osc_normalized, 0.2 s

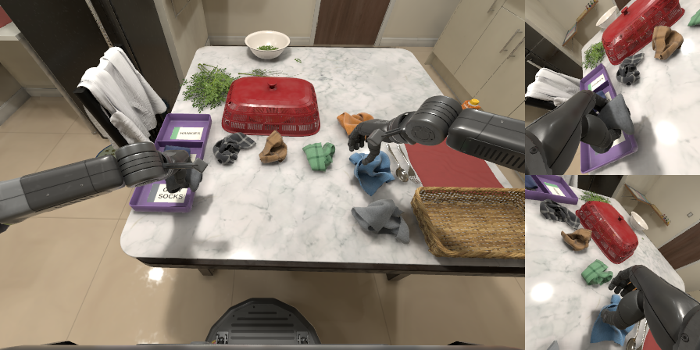R 513 -272 161, 0 0 -100, 94 34 0, 40, tips 15 20 124, 21 74 125, 4 74 125, -12 75 122, -28 77 109. L 452 213 117, 0 0 -100, -100 -2 0, 15, tips 15 -34 124, 21 -64 126, 4 -64 125, -12 -59 122, -28 -61 109. Base. Head 0 52. Camera 77 0 644, 60 0 -80, 0 -100 0

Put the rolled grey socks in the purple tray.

[0.000, 0.000, 0.000, 0.000, 0.000, 0.000, 0.17, 0.000, 0.000, 0.000, 0.000, 0.000, 0.000, 0.000, 0.000, 0.000, 0.000, 0.000, 0.000, 0.000, 0.000, 0.000, 0.044, 0.154, -0.007, -0.006, 0.005, -0.023, 0.71, 0.000, 0.000, 0.000, 0.000, 0.000, 0.000, 0.000, 0.000, 0.000, 0.000, 0.000, 0.000, 0.000, 0.000, 0.000, 0.000, 0.000, 0.000, 0.000, 0.000]
